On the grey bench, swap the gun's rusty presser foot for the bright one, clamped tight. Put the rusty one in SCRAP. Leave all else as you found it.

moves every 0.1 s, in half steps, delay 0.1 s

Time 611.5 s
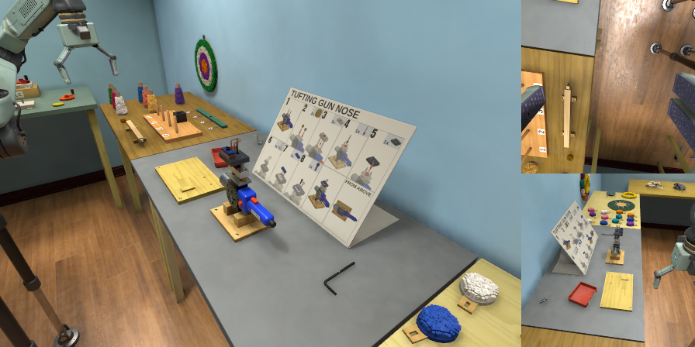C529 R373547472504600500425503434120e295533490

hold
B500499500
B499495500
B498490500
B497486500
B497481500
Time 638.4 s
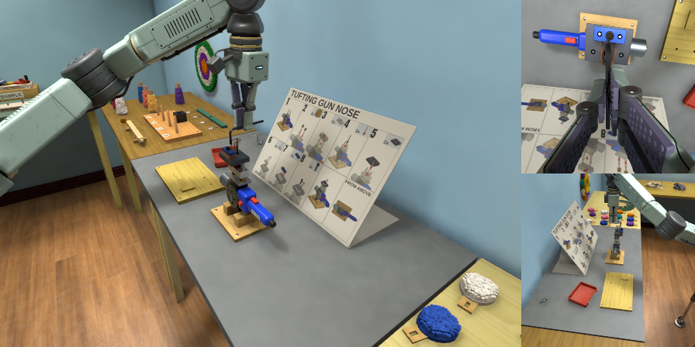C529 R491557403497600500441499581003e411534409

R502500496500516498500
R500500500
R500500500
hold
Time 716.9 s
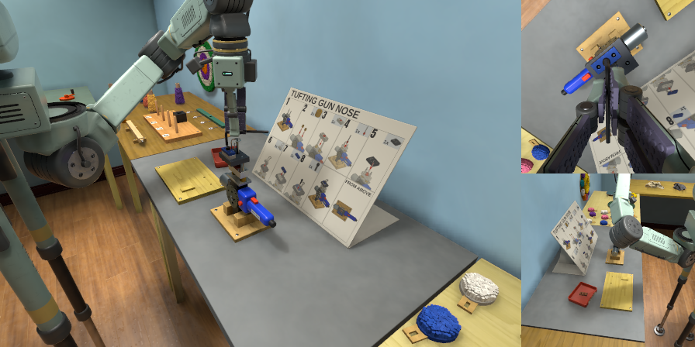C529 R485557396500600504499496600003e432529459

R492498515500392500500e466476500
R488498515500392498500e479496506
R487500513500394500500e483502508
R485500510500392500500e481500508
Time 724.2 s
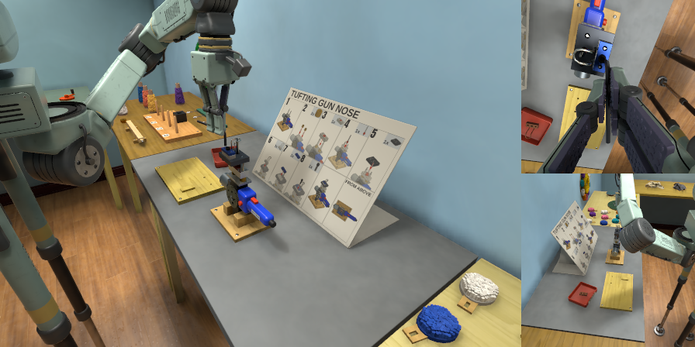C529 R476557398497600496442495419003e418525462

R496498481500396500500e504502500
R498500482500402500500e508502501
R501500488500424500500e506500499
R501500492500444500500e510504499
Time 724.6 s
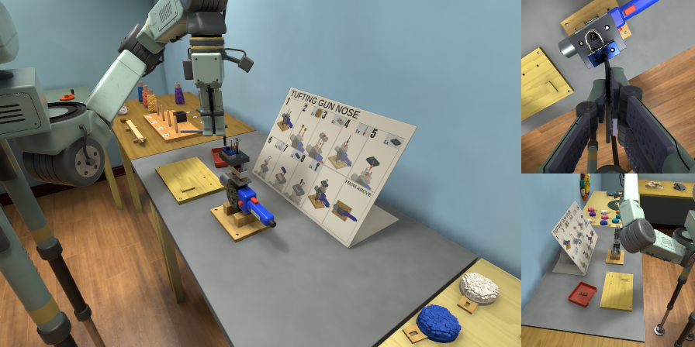C529 R474557395501600495515495401003e418525462

R500500496500470500500e510508501
R500500498500490500500
hold
hold
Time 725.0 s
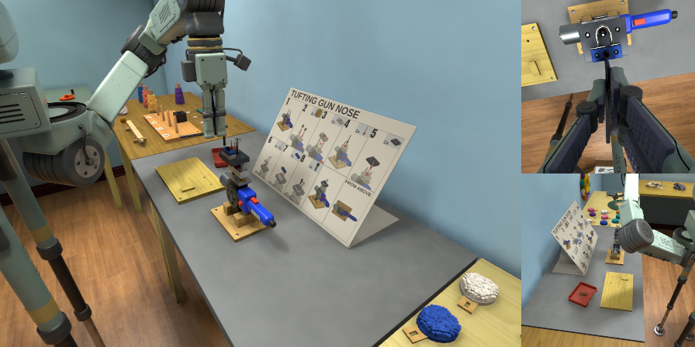C529 R475557393502600495540495408003e419526462

R508502503500498500500
R513504506
R510506503500498500500
R502508500
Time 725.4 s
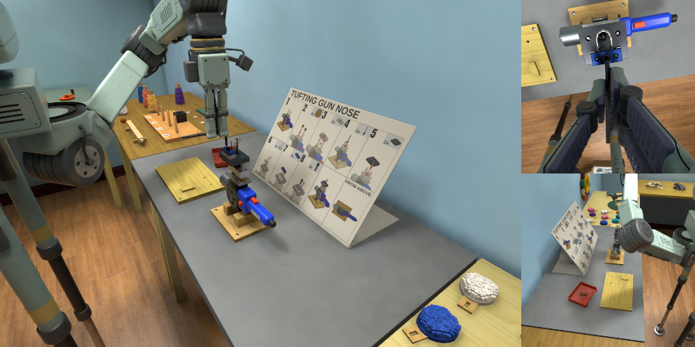C529 R476557394502600495541495409003e420526462

R498510500
R500508502500504500500
R500504504500520500500
R497502508500542500500
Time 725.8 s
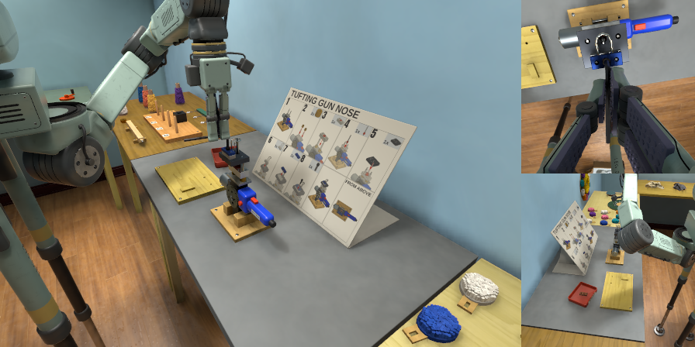C529 R476559394502600495540495409003e420527463

R499500512500564500500
R500500514500580502500
R502500516500596502500e524528505
R504502517500604500500e500502500
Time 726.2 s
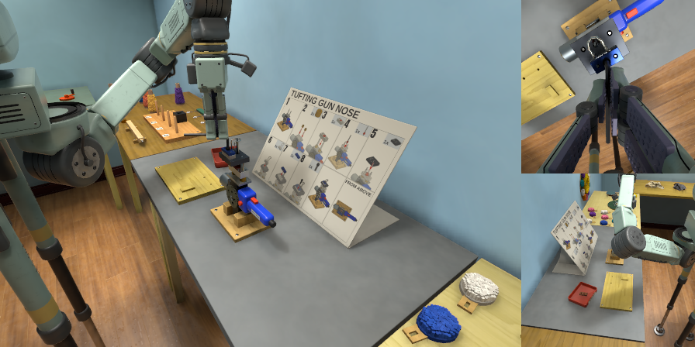C529 R476559396500600494497494400003e426535465

R508500515500608498500e494490497
R512500515500612498500e505494494
R515500512500612500500e511494493
R517500508500612498500e509490491
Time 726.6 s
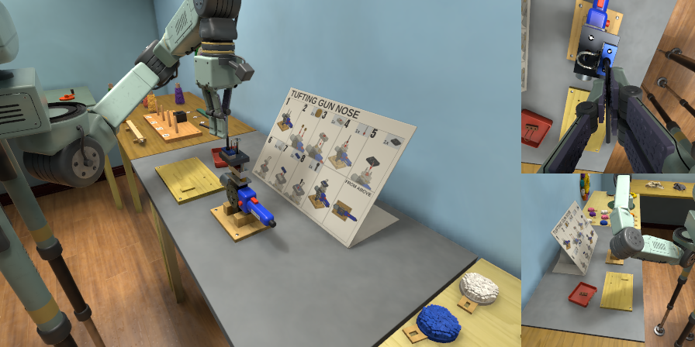C529 R477559400496600496428494431003e426535465

R518500504500610498500e511492491
R518500500500614498500e511488489
R519500496500612500500e515492490
R517500494500610498500e517496490
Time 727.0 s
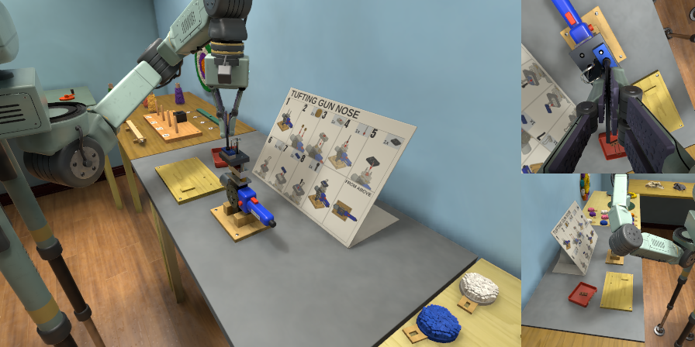C529 R481559401494600500400494507003e429534463

R513500491500604498500e511494491
R511500489500598500500e517502492
R509500489500590500500e513500493
R507500489500586500500e513504495
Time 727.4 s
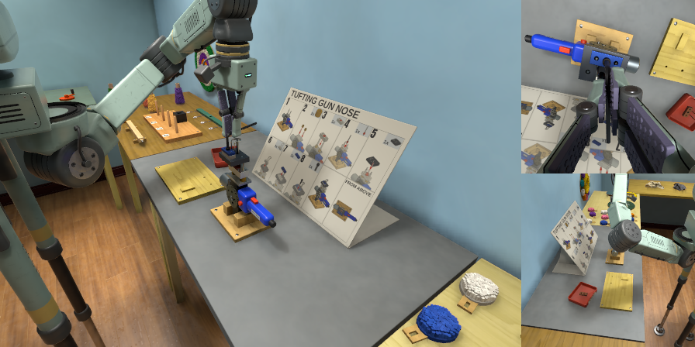C529 R485559399496600504432495573003e432533460

R503500488500576498500e508502497
R501500488500572500500e506500497
R501500490500566500500e510506497
R499500490500562500500e508508499
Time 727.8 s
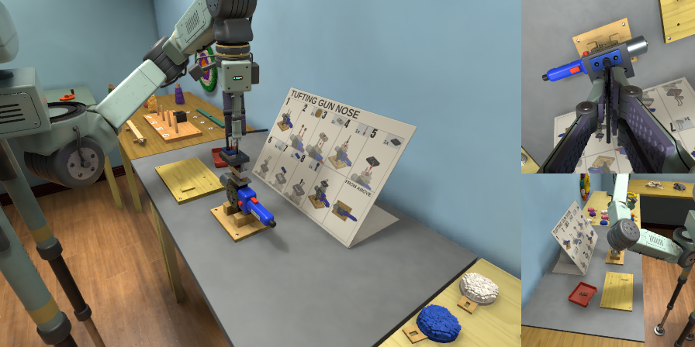C529 R486559397499600505480495598003e434532459

R499500492500552500500e498498500
R499500494500540500500e498498500
R498500496500526498500
hold
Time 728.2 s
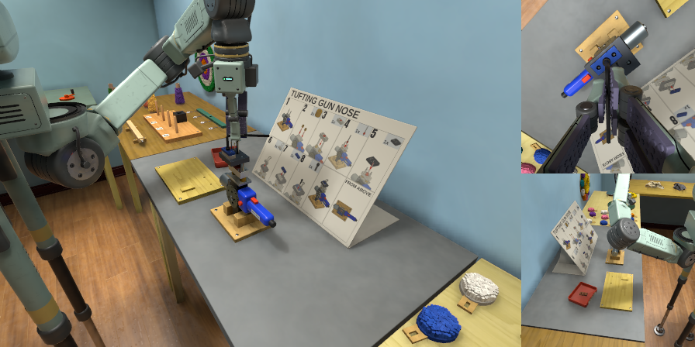C529 R486559395500600505515495599003e435532459

hold
R500500502500492500500
R500498504500480500500
R500494504500482500500
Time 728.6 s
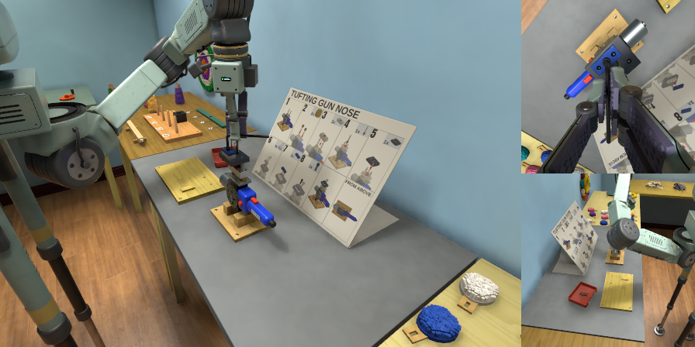C529 R486559395500600505516495599003e435532459

R500488502
R500482502
R500476500
R500466500
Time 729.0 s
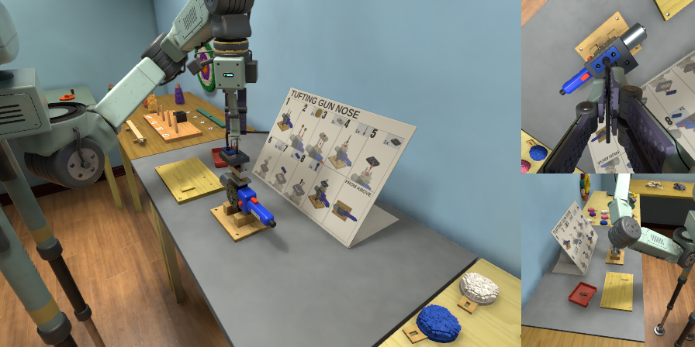C529 R486557396500600505508495600003e434530458

R500460500
R500464500
R500474500
R500488500
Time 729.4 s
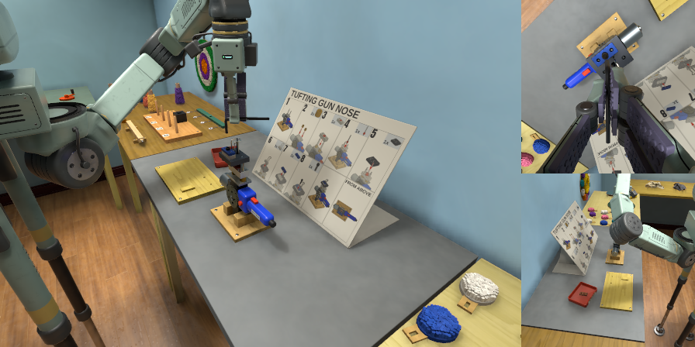C529 R486549396500600505508495600003e434527456

R500496500
hold
hold
B497498500
B490493500
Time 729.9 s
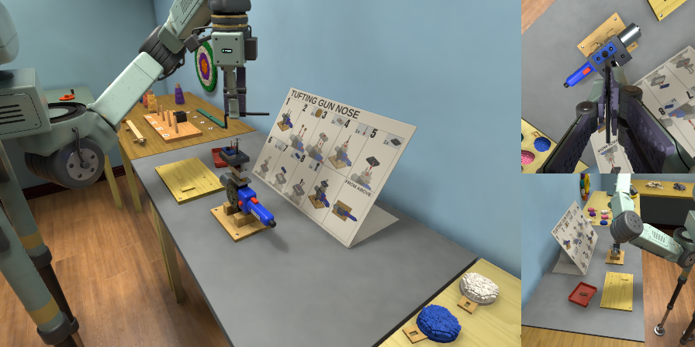C529 R486547396500600505508495600003e434526455

B480486500
B471479500
B462472500
B455467500
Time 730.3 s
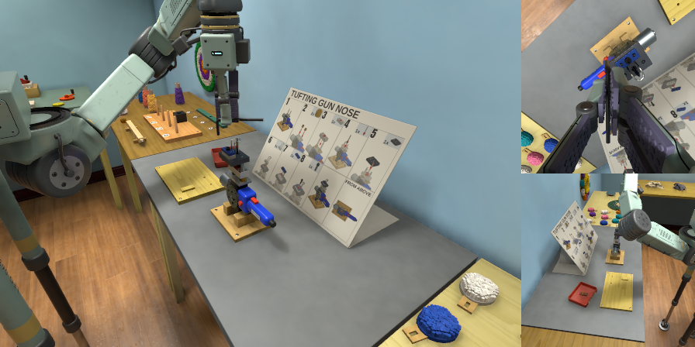C529 R482547385500600505508495600003e431526447

B449463500
B447462500
B448463500
B450463500
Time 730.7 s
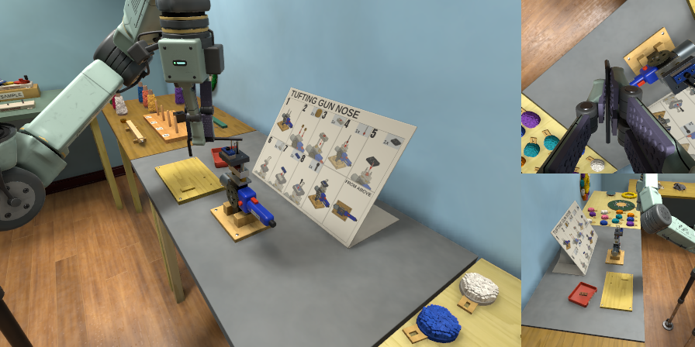C529 R473547359500600506508494600003e423526422

B454466500
B459470500
B467476500
B476483500
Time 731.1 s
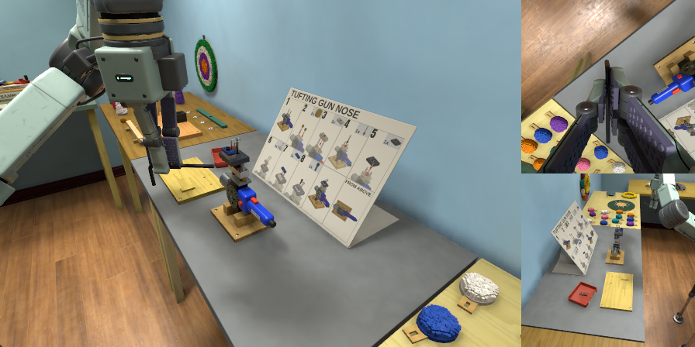C529 R465547337500600506508494600003e415526399

B486490500
R502502504498500500500
hold
hold
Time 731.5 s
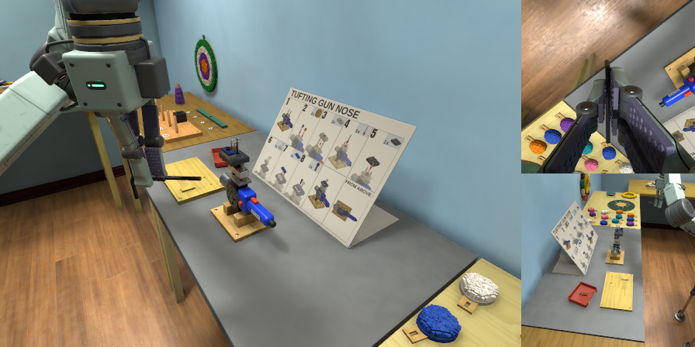C529 R463547331500600505508495600003e412526390

hold
hold
hold
hold
R500486500e494488495
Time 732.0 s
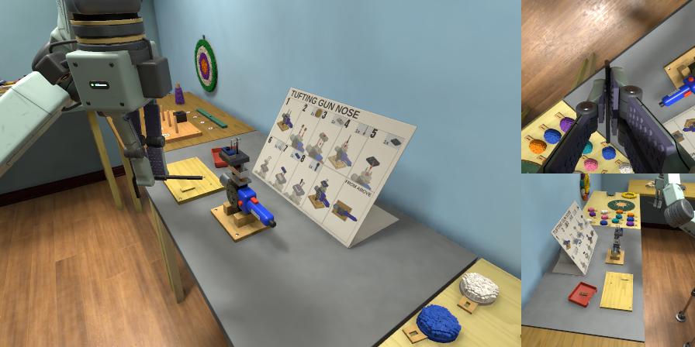C529 R463548331500600505508495600003e412526391

R506470501498500496500e489478491
R532464502496498483500e491486495
R562474505493498469500e498502502
R588500508494496463500e503516510
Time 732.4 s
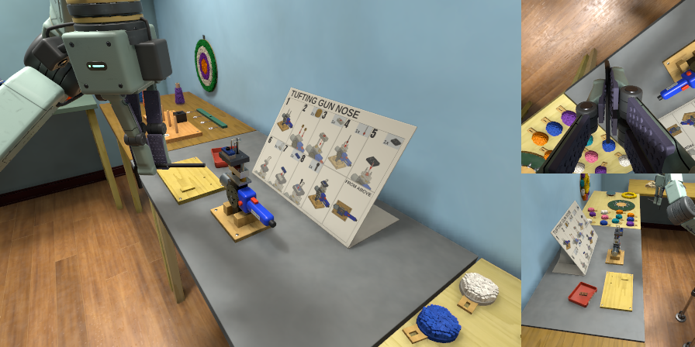C529 R466543331505600503507496600003e410524390

R599528511496496461500
R601550511500496466500
R598558509501496470500
R596562509502496478500
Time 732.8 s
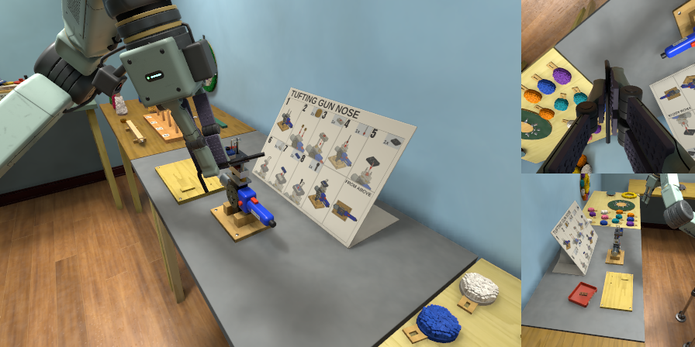C529 R486547334530595502504497600003e412529392

R592566508502496486500
R590570508499494490500
R588574508
R583576509498496496500
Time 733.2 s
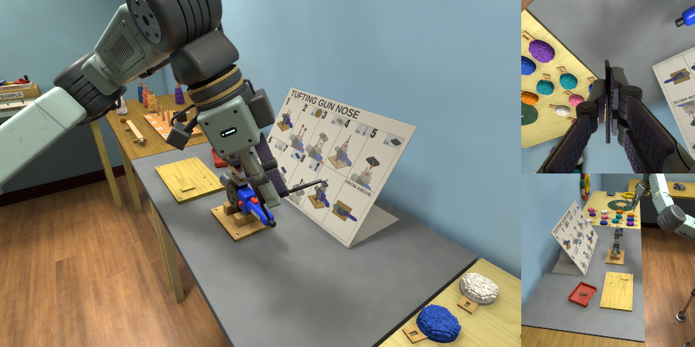C529 R505561335540591504500496600003e419535392

R582576507496496498500
R580580507492496503500
R576582507487498511500
R572586504478500520500
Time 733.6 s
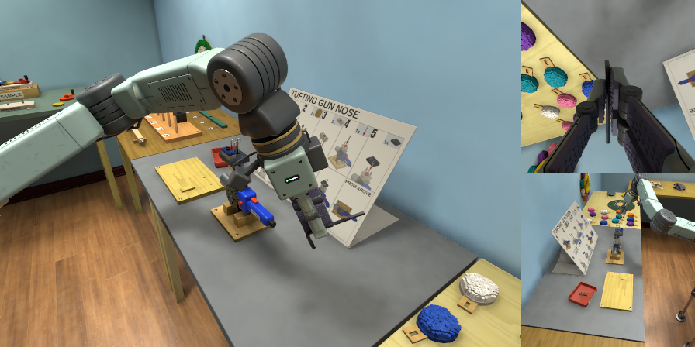C529 R523577337540592502497499600003e428544389

R566588503469502527500
R558588503460502532500
R546584501458504533500
R530576497460504532500
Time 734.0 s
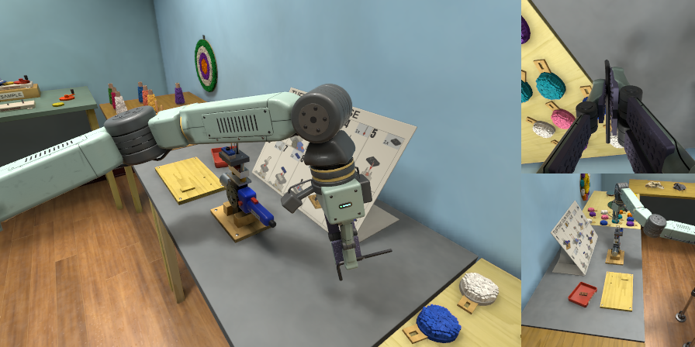C529 R537595338522596481495520598003e441557380

R517560496467502524500
R506546499481502512500
R502538500494502503507
R500528500
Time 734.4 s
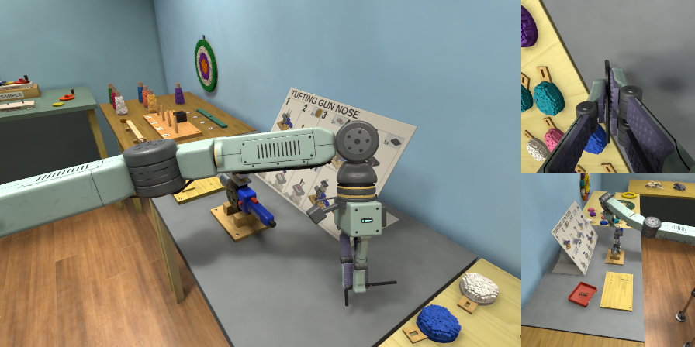C529 R542608338504591458492542590003e450567369

R500520500502500500500
R500510504510498501500
R499506506518498502500
R499510508524500501500
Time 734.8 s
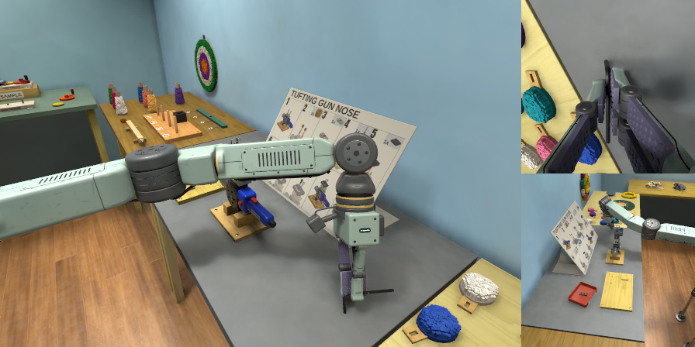C529 R542613339503592460492540591004e450569369

R499512508526500501500
R499512508524500503500
R501510506524500503500
R501510506524500503500
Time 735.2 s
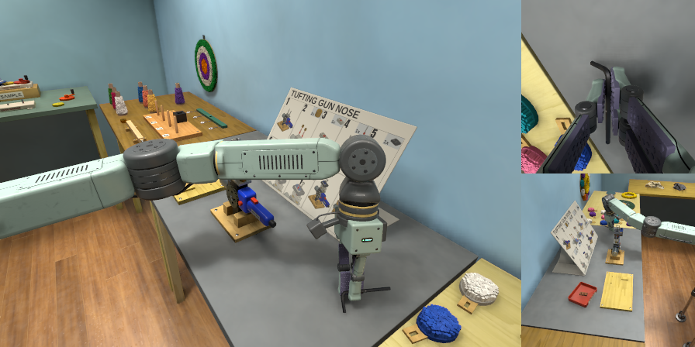C529 R541614340502597476491524597005e451566367

R500510504522500502500
R498500504516498502500
R498490504508494501500
R495486511504482500500
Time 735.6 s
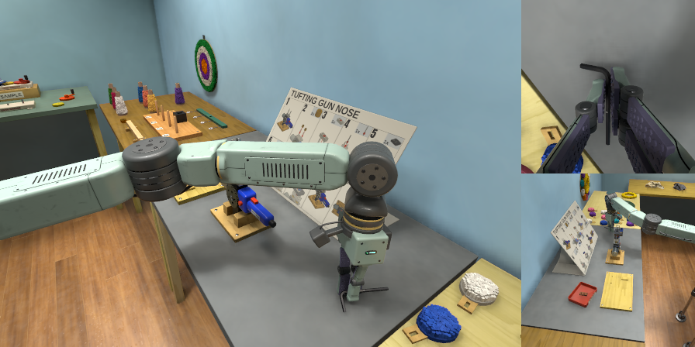C529 R541616341501600491490509599004e453564364

R488488519504470502500
R482490530506458503500
R478494536508452503500
R480500536506454503500
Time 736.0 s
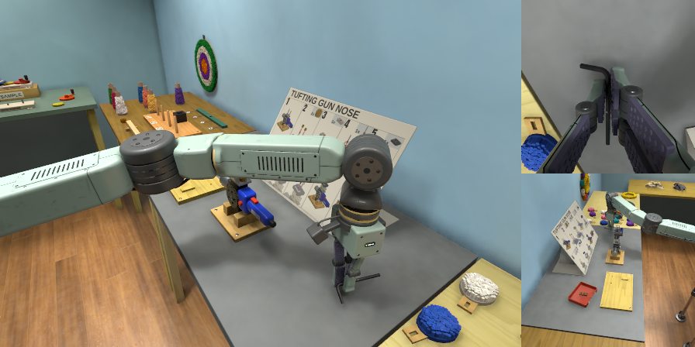C529 R539613345501600495470505595004e451562367

R483506528506462503500
R490512517504474502500
R495516508502486502500
R497518506502494500500
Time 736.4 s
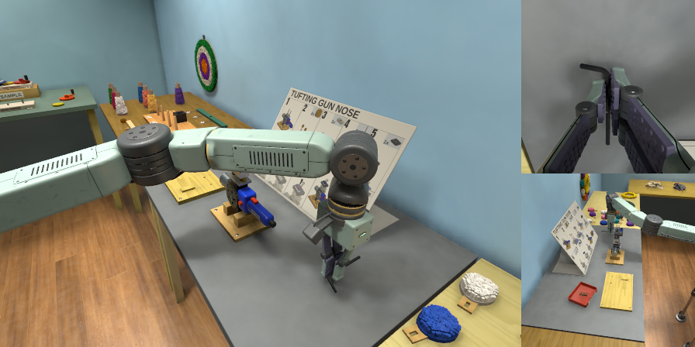C529 R536614351500600499445500583004e448561372

R497516506
R498510504
hold
hold
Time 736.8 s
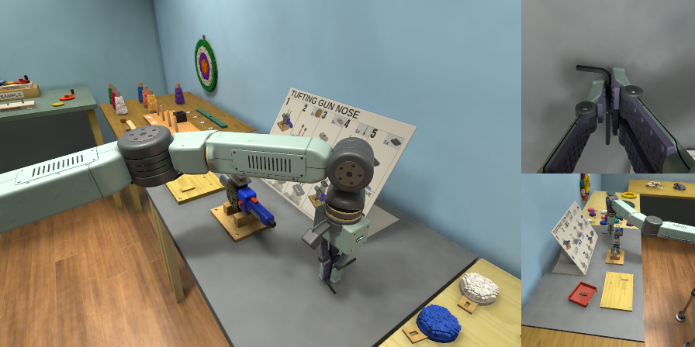C529 R535617352500600500442500582004e447563373

R500502498500500500510
R500502498500500500508
hold
hold
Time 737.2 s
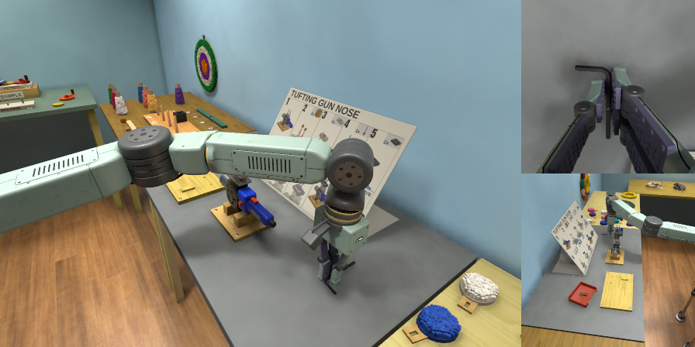C529 R535618352500600500442500582009e447563373

R500498500500500500516
R500488500
R500474500500500498500
R502450500502500486500
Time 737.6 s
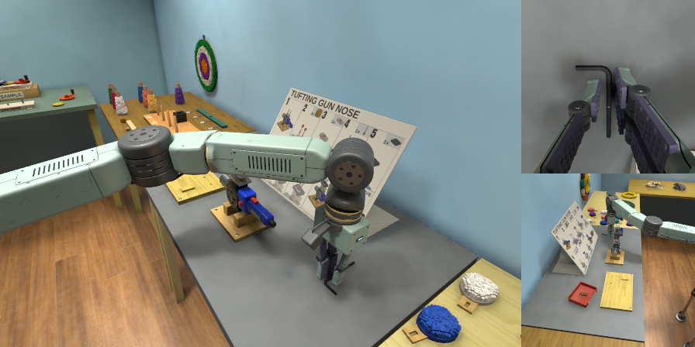C529 R535617352500600500442500582017e447562373

R502432502505500474500
R502424502506500466500
R502426500506500464500
R502448500505500474500
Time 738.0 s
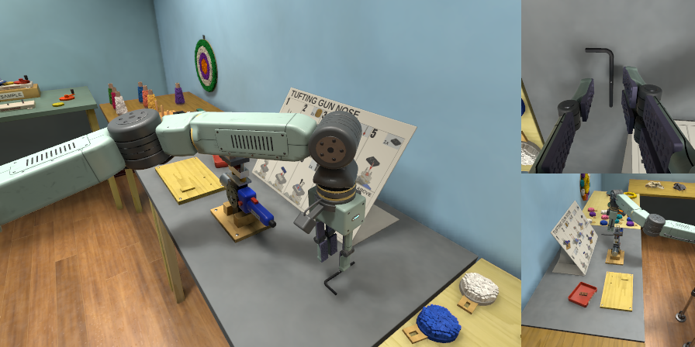C529 R535604352517599503443507582030e441555380

R502472500502500484500
R502494500499500492500
Re497508506
R500500500
